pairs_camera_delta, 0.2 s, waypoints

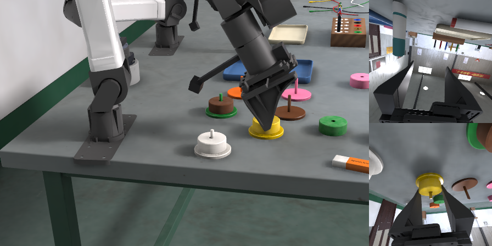R 149 -7 1025, 51 82 24, 19 -38 91, 49. L 153 -322 1531, 94 28 -21, 32 -42 85, 75. Camera 443, -5 -91 -41

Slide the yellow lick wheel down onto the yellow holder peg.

R: position x=+3 y=+0 z=+0 rotation rx=+0.1 ry=+0.4 rz=-0.8 grip=-5 | L: position x=+0 y=+0 z=+0
